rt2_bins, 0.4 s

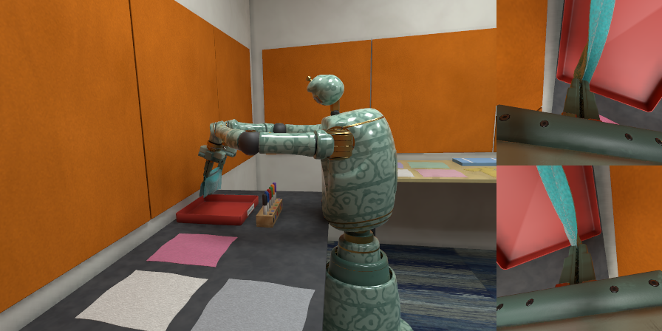R 673 -100 210, 34 0 -94, 94 0 34, 2. L 671 89 211, 34 -1 -94, -94 2 -34, 2. Base. Camera 87 1455 493, 27 -95 -17, -96 -26 -5

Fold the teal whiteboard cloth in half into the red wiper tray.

0 128 128 128 128 128 128 251 128 128 128 128 128 128 253 128 128 128
